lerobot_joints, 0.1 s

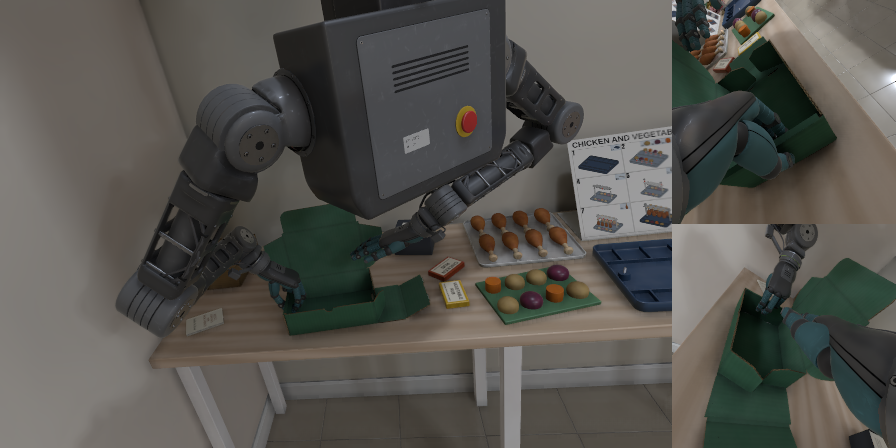R joints -3 60 -78 136 -39 -48 68, 187 -82 112, 16 13 -98, 78 59 21, 30, tips 55 104 74, 27 144 97, 4 154 102, -18 144 97. L joints 19 39 -51 96 72 -76 -88, 349 152 42, 5 7 -100, 55 83 9, 4, tips 16 -40 123, 23 -59 125, 6 -59 124, -10 -43 56. Torso joints 626. Base. Camera -523 441 680, 79 -44 -42, -55 -82 -18
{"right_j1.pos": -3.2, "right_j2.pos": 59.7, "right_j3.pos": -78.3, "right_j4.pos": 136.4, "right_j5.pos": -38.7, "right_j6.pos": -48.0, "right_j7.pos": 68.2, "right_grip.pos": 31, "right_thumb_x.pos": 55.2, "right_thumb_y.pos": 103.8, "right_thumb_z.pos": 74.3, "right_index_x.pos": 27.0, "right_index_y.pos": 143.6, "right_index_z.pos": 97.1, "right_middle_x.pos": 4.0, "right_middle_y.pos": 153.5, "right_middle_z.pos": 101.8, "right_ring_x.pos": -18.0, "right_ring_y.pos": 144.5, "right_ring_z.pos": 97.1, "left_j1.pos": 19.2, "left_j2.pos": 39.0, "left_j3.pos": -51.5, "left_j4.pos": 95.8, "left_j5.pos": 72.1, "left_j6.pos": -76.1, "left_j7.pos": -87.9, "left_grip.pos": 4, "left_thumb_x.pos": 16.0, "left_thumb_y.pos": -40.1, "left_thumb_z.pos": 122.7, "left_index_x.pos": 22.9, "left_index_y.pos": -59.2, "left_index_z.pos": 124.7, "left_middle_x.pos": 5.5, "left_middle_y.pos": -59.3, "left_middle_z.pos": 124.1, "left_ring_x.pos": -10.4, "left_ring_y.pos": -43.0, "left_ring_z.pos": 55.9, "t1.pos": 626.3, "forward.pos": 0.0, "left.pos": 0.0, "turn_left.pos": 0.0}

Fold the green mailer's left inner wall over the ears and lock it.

{"right_j1.pos": -3.1, "right_j2.pos": 59.7, "right_j3.pos": -78.3, "right_j4.pos": 136.4, "right_j5.pos": -38.6, "right_j6.pos": -48.0, "right_j7.pos": 68.2, "right_grip.pos": 31, "right_thumb_x.pos": 54.4, "right_thumb_y.pos": 104.3, "right_thumb_z.pos": 74.2, "right_index_x.pos": 27.1, "right_index_y.pos": 143.2, "right_index_z.pos": 97.1, "right_middle_x.pos": 4.0, "right_middle_y.pos": 153.6, "right_middle_z.pos": 101.7, "right_ring_x.pos": -18.1, "right_ring_y.pos": 144.5, "right_ring_z.pos": 97.0, "left_j1.pos": 21.0, "left_j2.pos": 38.3, "left_j3.pos": -51.9, "left_j4.pos": 93.2, "left_j5.pos": 73.1, "left_j6.pos": -77.9, "left_j7.pos": -91.9, "left_grip.pos": 0, "left_thumb_x.pos": 19.5, "left_thumb_y.pos": -64.7, "left_thumb_z.pos": 110.6, "left_index_x.pos": 21.4, "left_index_y.pos": -47.7, "left_index_z.pos": 120.7, "left_middle_x.pos": 5.3, "left_middle_y.pos": -51.1, "left_middle_z.pos": 121.0, "left_ring_x.pos": -10.7, "left_ring_y.pos": -43.0, "left_ring_z.pos": 56.5, "t1.pos": 626.2, "forward.pos": 0.1, "left.pos": 0.0, "turn_left.pos": 0.0}
